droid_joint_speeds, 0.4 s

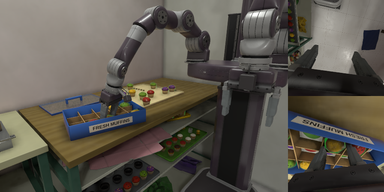R joints 10 55 22 65 -29 35 90, 558 -337 58, 7 -30 -95, 97 24 -1, 55. L joints -2 30 15 98 0 36 2, 466 175 172, 0 0 -100, 0 100 0, 94. Torso joints 745. Base. Camera 967 282 358, -69 -67 -28, -69 72 -2

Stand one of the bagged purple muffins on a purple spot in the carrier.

[0.05, -0.46, 0.07, 0.36, 0.05, -0.01, -0.09, 0.42, 0.00, 0.00, 0.00, 0.00, 0.00, 0.00, 0.00, 0.00, 0.000, 0.000, 0.000, 0.000]
